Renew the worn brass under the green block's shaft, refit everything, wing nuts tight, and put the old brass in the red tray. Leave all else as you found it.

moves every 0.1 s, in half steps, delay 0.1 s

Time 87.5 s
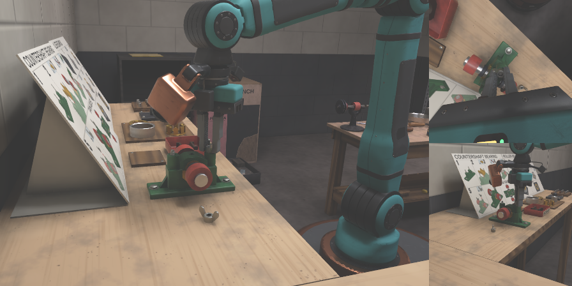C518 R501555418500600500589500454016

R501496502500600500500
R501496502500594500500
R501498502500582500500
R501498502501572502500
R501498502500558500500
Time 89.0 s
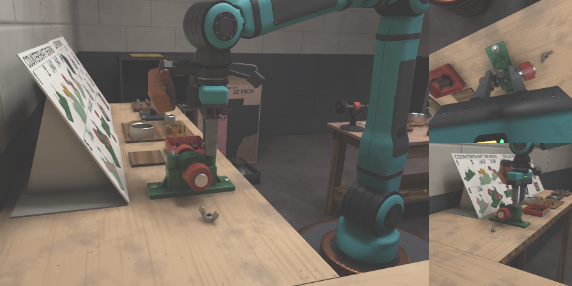C518 R501555418500600500515500401036

R503484501
R503472501
R501460502
R501456502500496500500
R501458497500482500500
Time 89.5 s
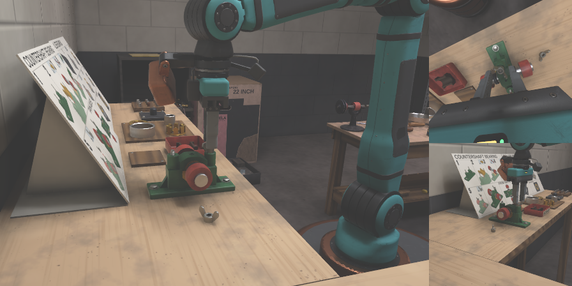C518 R501550417500600500514500401036

R502464492500466500500
R503474480500452500500
R501480469500444500500
R501488458500436500500
R502494451500430500500
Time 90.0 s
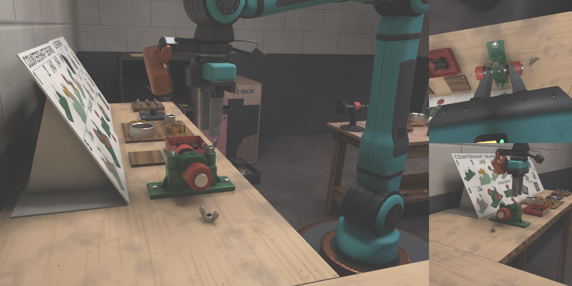C518 R501544414500600500542500409036

R502502446498424501500
R501508442498420501500
R502516439498416501500
R502520439500414500500
R503526441499412498500
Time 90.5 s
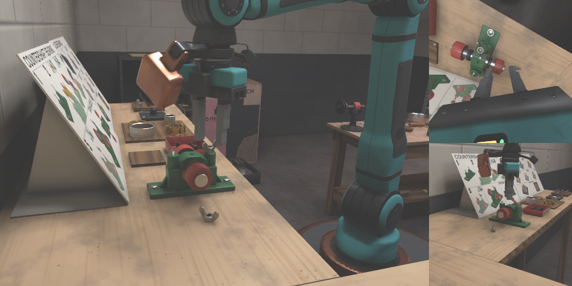C518 R501546401499600500585501448036

R501530444499410498500
R501534449499410498500
R500534456498412501500
R503536464498414501500
R502534471498418501500
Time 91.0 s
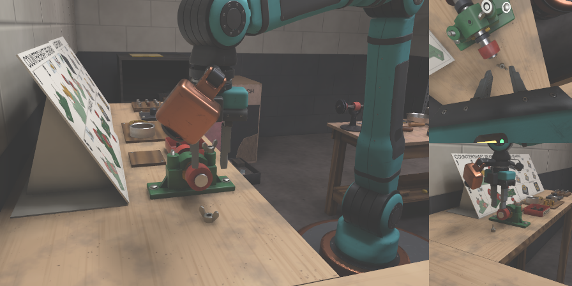C518 R501553390500600500599500512036

R502534478500420500500
R500532484500424500500
R501528490500430500500
R502522495499436498500
R503518498499444498500
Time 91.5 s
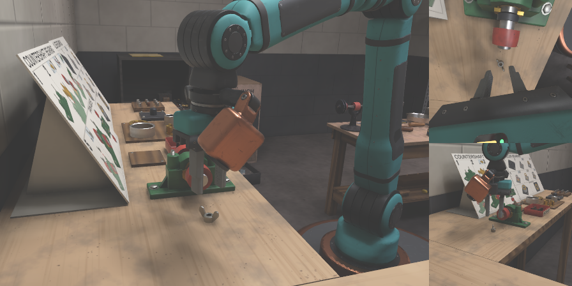C518 R501561385499600500577500564036

R502514499500454500500
R503508501500472500500
hold
R501498502500496500500
hold
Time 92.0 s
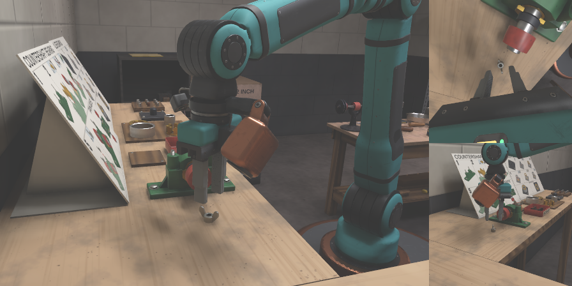C518 R502563385500600500558500582036

hold
R501512502
R501528502
R501544502
R502546503
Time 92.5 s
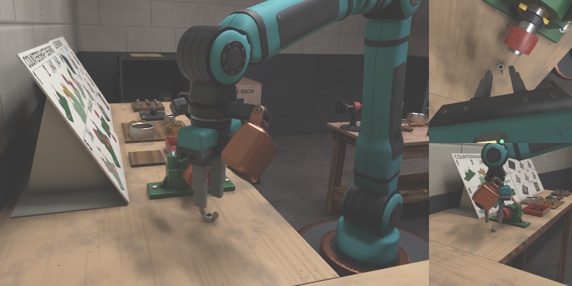C518 R501565385500600500557500582036

R504538502
R504526502
R503514501498498501500
R501506502
hold
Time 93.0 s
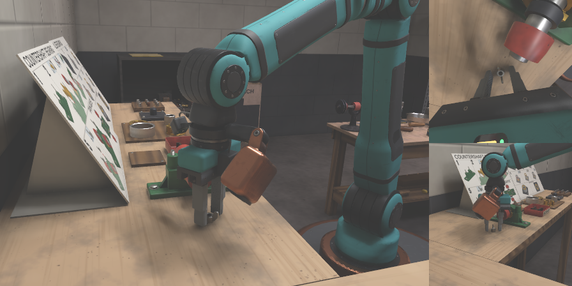C518 R502574385500600500557500582036

R501498502500500500500
hold
R501498502500500500464
hold
hold
hold
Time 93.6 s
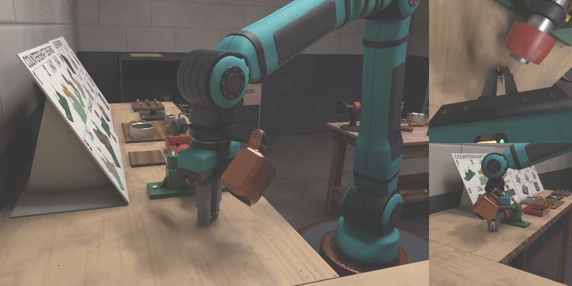C518 R502574385500600500557500582016

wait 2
R501488502
R501478502500502500500
R502454503500512500500
R499432507500524500500
R494404515500538500500
R485384527500546500500
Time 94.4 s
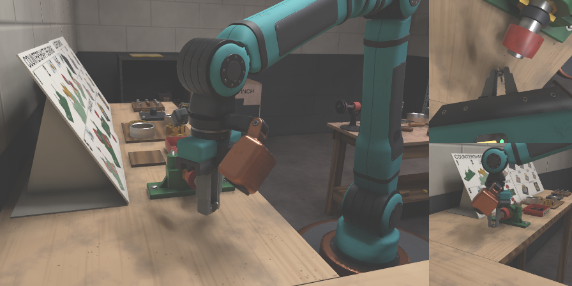C518 R502568385500600500561500579016

R472378548500554500500
R457386570500558500500
R443420594500560500500
R434456606500560500500
R438496602500556500500
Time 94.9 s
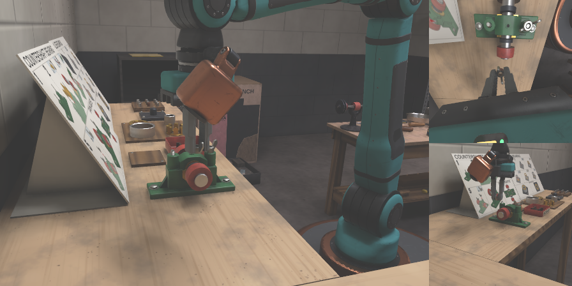C518 R495545395500600499587500550016

R447524585501552502500
R466540558503546501500
R480542534503540501500
R493528516
R497514506501512502500
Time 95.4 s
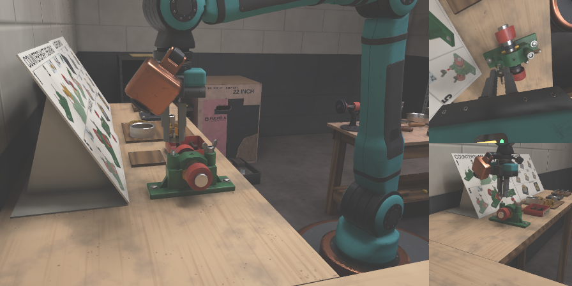C518 R484549412500600500599500513016

hold
hold
hold
R503502501
R503508501
R503512501
